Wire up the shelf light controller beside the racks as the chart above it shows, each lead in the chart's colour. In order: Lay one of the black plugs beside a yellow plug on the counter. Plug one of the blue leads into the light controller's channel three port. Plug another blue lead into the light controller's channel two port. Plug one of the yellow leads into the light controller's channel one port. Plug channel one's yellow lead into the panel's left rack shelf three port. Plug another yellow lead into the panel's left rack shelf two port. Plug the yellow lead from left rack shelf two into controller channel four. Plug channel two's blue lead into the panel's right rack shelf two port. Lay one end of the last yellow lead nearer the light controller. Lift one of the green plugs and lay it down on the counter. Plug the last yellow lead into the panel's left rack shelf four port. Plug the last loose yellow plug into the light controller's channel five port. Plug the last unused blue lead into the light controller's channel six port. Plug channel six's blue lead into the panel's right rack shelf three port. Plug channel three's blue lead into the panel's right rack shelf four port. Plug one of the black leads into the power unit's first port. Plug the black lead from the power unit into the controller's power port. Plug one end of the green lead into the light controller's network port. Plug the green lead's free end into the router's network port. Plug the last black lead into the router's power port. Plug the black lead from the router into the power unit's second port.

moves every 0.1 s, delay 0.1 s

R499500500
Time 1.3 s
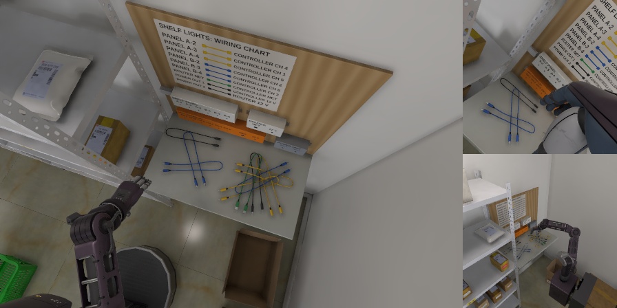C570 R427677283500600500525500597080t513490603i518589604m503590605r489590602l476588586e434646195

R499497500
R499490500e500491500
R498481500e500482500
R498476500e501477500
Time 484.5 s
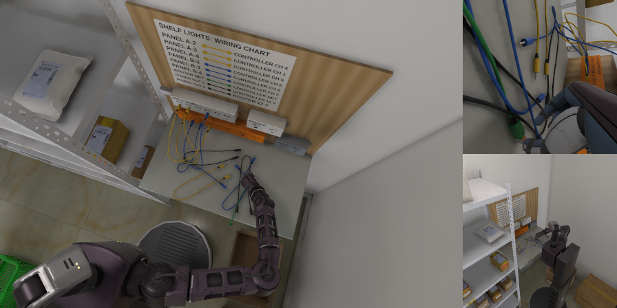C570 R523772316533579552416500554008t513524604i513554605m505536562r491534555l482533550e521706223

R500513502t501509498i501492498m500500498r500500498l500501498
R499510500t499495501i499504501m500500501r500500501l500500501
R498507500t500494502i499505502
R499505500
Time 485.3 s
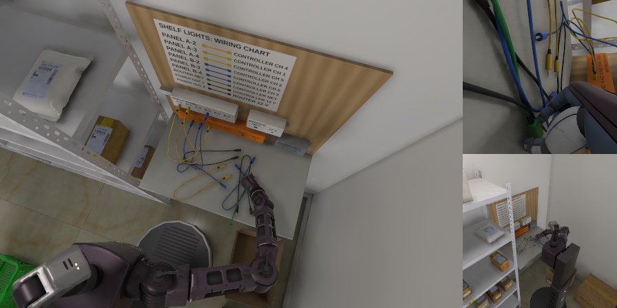C570 R523777316533579552416500554009t512523605i513553606m505536562r492534555l482533550e520710225

hold
Ri499505501
hold
Rt501506500i501495500
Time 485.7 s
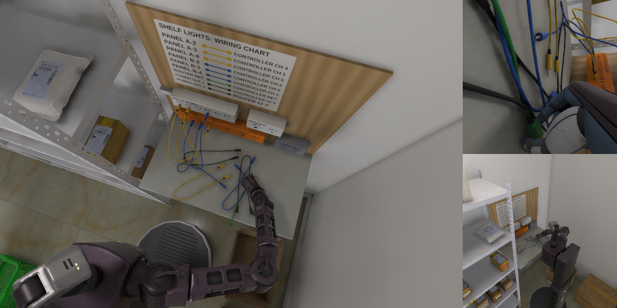C570 R523777316533579552416500555009t512523605i513554606m505536562r492534555l482533550e520710225

Ri501494500
Rt501507500i501493500
Rt500506499i501492499
R500502500t500501499i501492499
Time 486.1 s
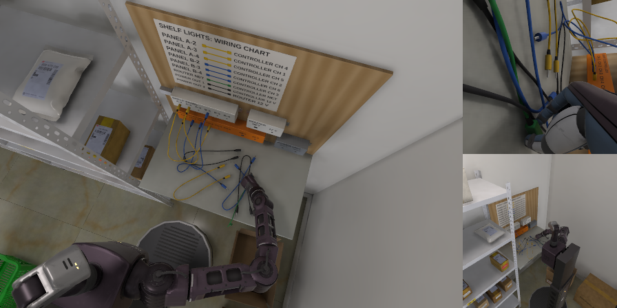C570 R523777316533579552416500554003t513528605i513551607m505536562r492534555l482533550e520710225

Rt501507498i502491497
Rt501511497i502487496m500500498r500500498l500500498
Ri502487495m500500497l501500498
Rr500500497
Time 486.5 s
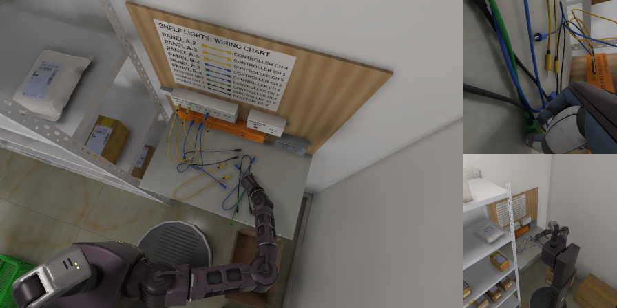C570 R523777316533579552416500554001t512529605i513549607m505536561r492534554l482533549e520710225

R500500500m500500497l501500498
R500499500m500500497r500500498
hold
Rt501509497i502489496m500500497r500500498l500500498
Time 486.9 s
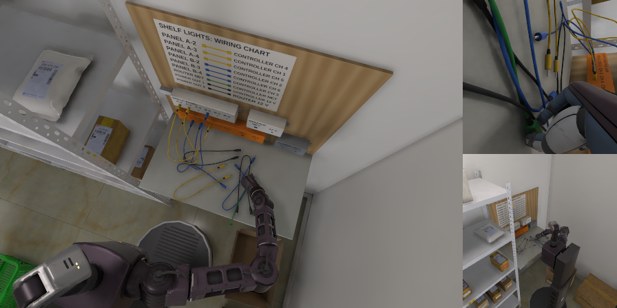C570 R523777316533579552416500554001t512529605i513549606m505536557r492534552l483533547e520710225

Rt500506498i501492498r500500498
Rm500501499r500501499l500501499
Rm500500501
Rt501507498
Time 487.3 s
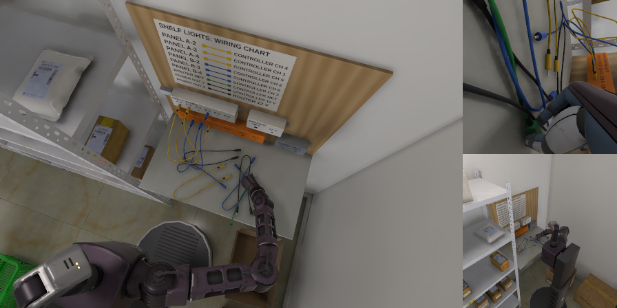C570 R523777316533579551416500554002t512528605i513549606m505537555r492534550l482533545e520710225

hold
R498499501
hold
hold
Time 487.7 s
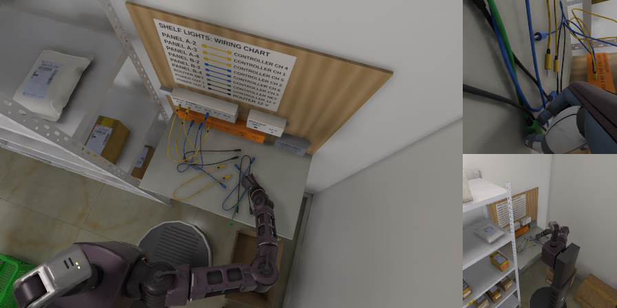C570 R523777316533579551416500554002t512528605i513549606m505537556r492534550l482534545e520710225

hold
hold
hold
hold
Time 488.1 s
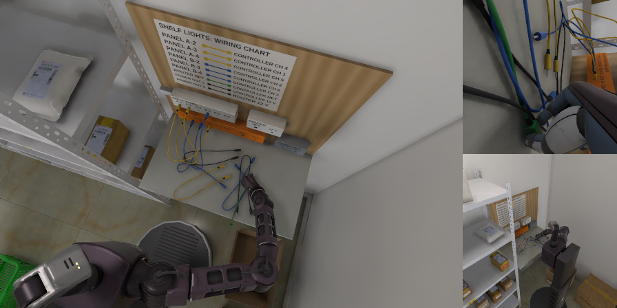C570 R523777317533579551416500554002t512528605i513549606m505537556r492534550l482534545e520710225

R499498500t501508498i502491497
R500496501t501510497i502490496e501496500
R504495508501500498500i502489496m500501499r500501499l500501499e501497507
R510494516501501496500
R518486528502502493500m500501498r500501498
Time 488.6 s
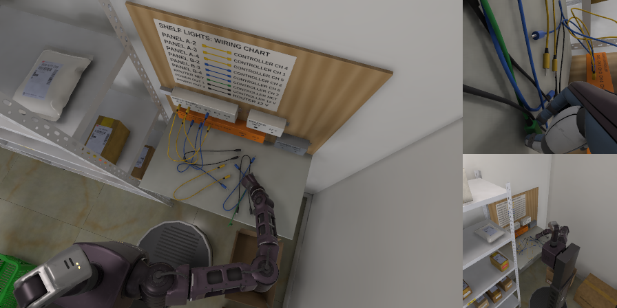C570 R524776317534579552416500554001t513528605i514548606m505537556r492535550l482534545e520709226

R523475536503503491500l500500499
R523462535505504489500
R519453529507504489500t501512497i502488496m500500499
R516446522508503489500t501510497i502490497r499501499e503476508
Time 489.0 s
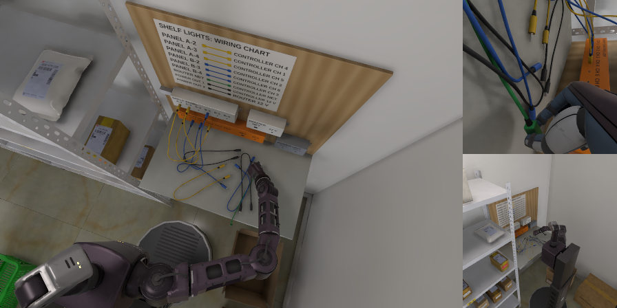C570 R533767330544572553418508557002t513528605i514548606m505538555r492535548l482534544e520707235

R513444518508503489500
R509442512508503489500i501489496
R504442507508502489500
R502439502508502488500
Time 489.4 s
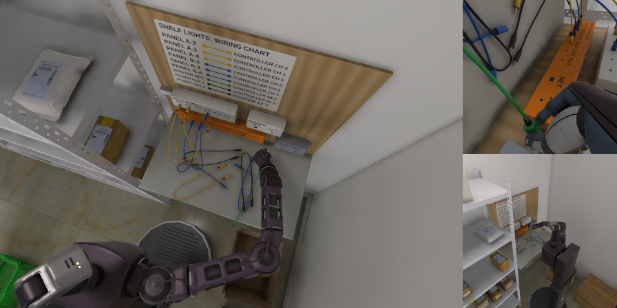C570 R539745337556559558423513562002t513529605i515549606m506538554r491536548l482534544e521697236

R500440499507503487500
R498439497507505487500
R497441496509506487500
R497441494512506489500
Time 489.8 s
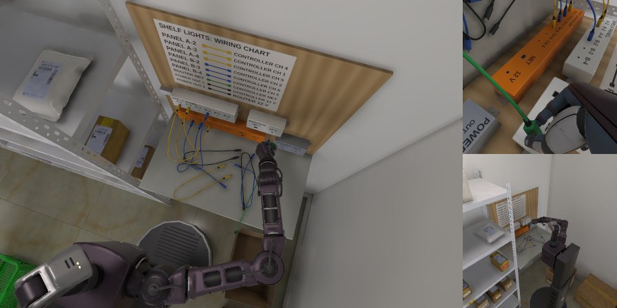C570 R540721338568542560428520566002t513528605i514548606m506538554r491536548l482534544e522690231

R497440492515505490500
R497440491517503492500
R497441491518502492500t501512496i501488496
R497441490519501493500t502514496i502487495
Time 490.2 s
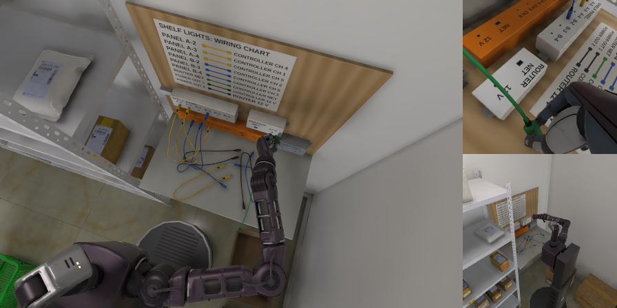C570 R540696335576521561436516575002t513528605i514548606m506538554r491536548l482534544e522688226

R496442491520500493500t502515495i502485494m500500499l500501499
R496441490520499494500t502517494i503483493r500500499
R496442491519498494500t502518494i503482493e499493494
R497441491518498493500t502519493i503481492e500494496
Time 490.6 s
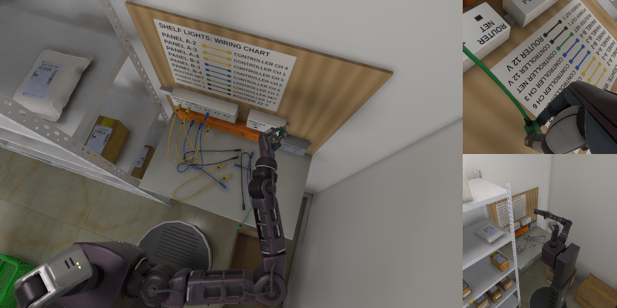C570 R539672331577497563437502577001t513529605i513548606m506538553r491536548l481535543e522687222

R497443491517498493500e500497499
R497453492514497494500i503481492e500498501
R497466495510498495500e500498502
R498480497506499497500t505516495i499483493e500499501
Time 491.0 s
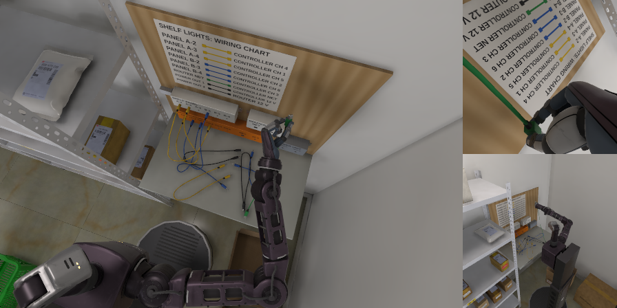C570 R538650328574476563434491574000t510530604i517548606m506538553r491536547l481535543e522685221

Rt506511497i501488496e500500500
Rt506509498i502490497
Rt504510497
Rt501510497m500500501r500500501l501499501
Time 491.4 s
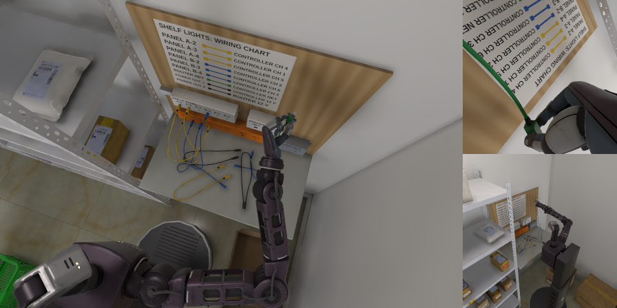C570 R538645327573471562433488573002t514528605i513548606m506538553r491536547l481535543e522685222

hold
hold
hold
hold
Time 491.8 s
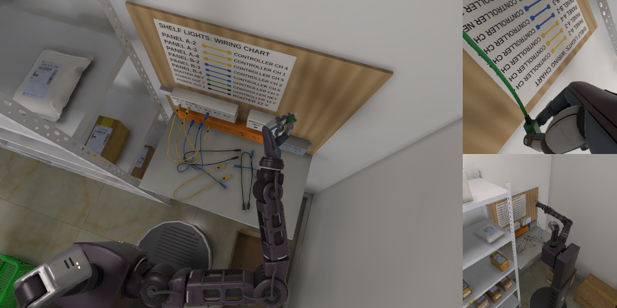C570 R538645327573471562433488573002t514529605i514548606m506538554r491536548l482534544e522685222

hold
hold
hold
hold
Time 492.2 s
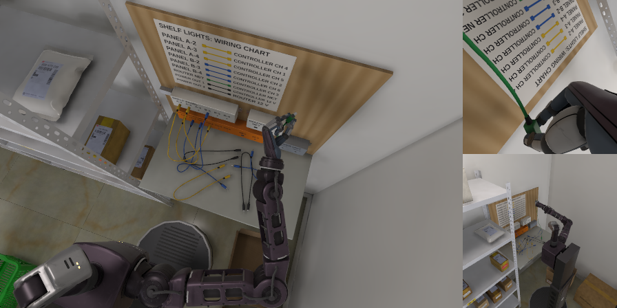C570 R538645327573471562433488573002t514529605i514548606m506538554r491536548l482534544e522685222

Rt499510497i501489496
hold
hold
hold
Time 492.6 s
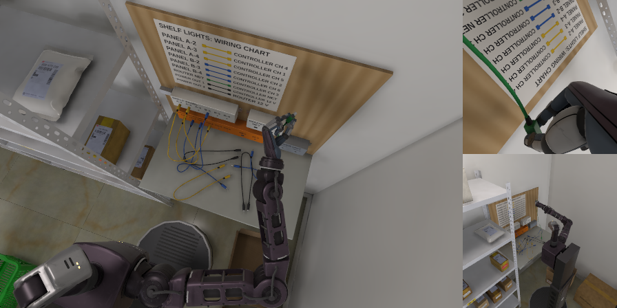C570 R538645327573471562433488573002t513528605i513548606m506538554r491536548l482534544e522685222

hold
hold
hold
hold
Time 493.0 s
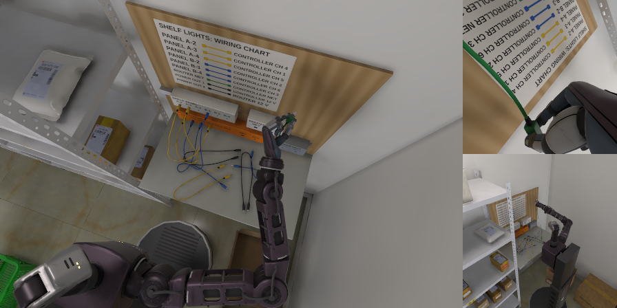C570 R538645327573471562433488573002t512528605i513548606m506538554r491536548l482534544e522685222

R493492486500501498500
R488484471501503495500
R482474455503505491500
R479462449504506488500t501511497i502489496
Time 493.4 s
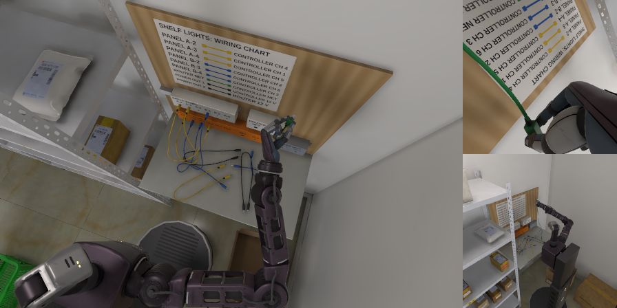C570 R536642322573469561434490574002t512528605i513548606m506538554r491536548l482534544e522684218

R482433459508508487500t501513496i502487495
R488403476513510488500t502514495i503485494m500500499r500500499l500501499
R492388492516511493500t501513496i502487496e494457546
R494393499516511497500t501515495i502486495e487449550
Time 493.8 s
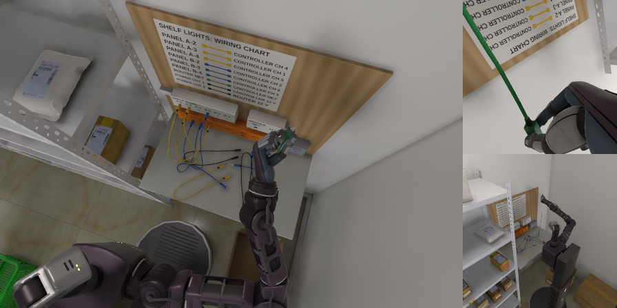C570 R529616305572451548441492580002t512528605i513548606m506538554r491536548l482535544e521680216

R495419499513509501500t502516495i502484494
R496452499508506503500t502517494i503482493
R499480499t503519493i504481492
R500493500502502501500
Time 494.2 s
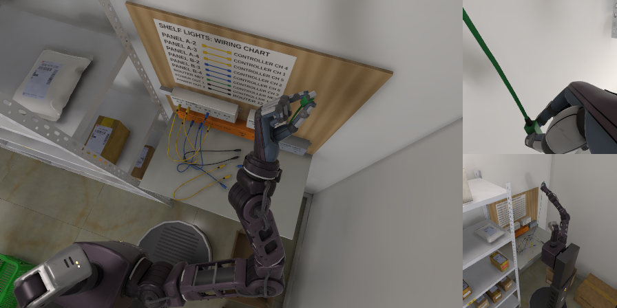C570 R528584305577444531451479584001t512529605i515548606m506538553r491536547l482535543e517664232

R499499500i500481491
Ri504481492
Rt504516494i503484493
Rt503511497i502489496
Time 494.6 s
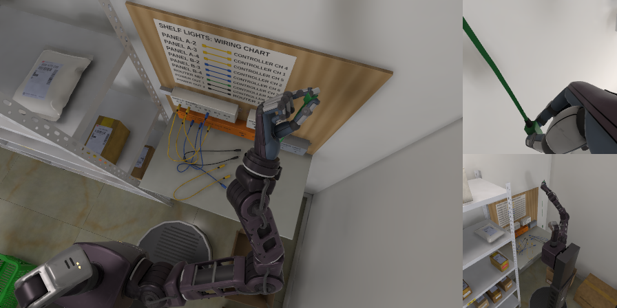C570 R528582305578444529452477585001t511529605i513548606m506538553r491536547l482535543e516663233

Rt503510497i502490496
Ri502490497
Rm500500501l500499501
Rr500500501
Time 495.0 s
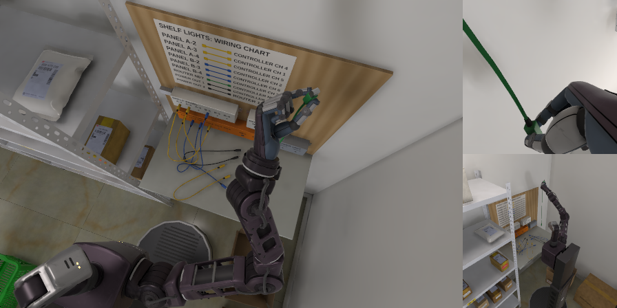C570 R528582305578444529452477585002t513528605i514548606m506538553r491536547l482535543e516663233

hold
hold
hold
hold
